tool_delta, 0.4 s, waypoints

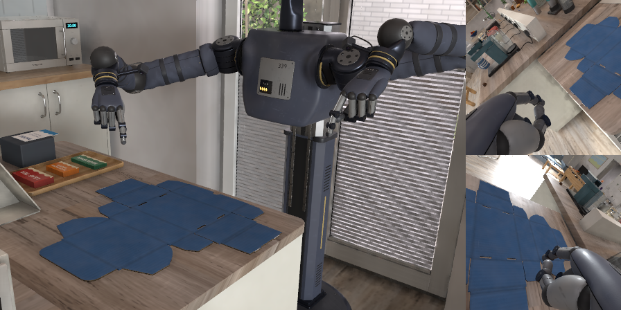R -295 367 1218, 3 99 -10, 28 -11 -95, 0, tips 33 78 94, 29 110 121, 5 40 64, -10 37 59, -22 37 55. L 261 276 1008, -2 100 -1, 71 2 71, 0, tips 33 -78 95, 29 -110 121, 5 -40 64, -10 -38 58, -22 -38 54. Base. Camera 1379, 1 32 95, 100 -2 0

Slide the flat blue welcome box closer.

R478501525495499507500t500500500i500500500m500500500r500500500l500500500 L514431552507503526500t501501501i500500500m500500500r500500500l500500500 B500500500
